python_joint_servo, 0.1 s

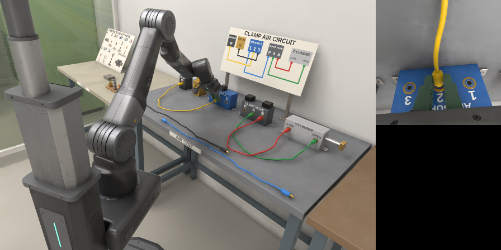R joints 6 48 75 -25 28 41, 734 -177 51, 48 -25 -84, 47 88 0, 15. Torso joints 400. Base. Camera -554 -466 603, 83 28 -48, 34 -94 4
arm.servo_j([0.108, 0.839, 1.311, -0.434, 0.490, 0.714])
arm.gripper.move(0.015)
torso.move(0.400)
base.move(0.000, 0.000, 0.000)

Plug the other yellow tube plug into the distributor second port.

arm.servo_j([0.112, 0.857, 1.279, -0.429, 0.495, 0.703])
arm.gripper.move(0.000)
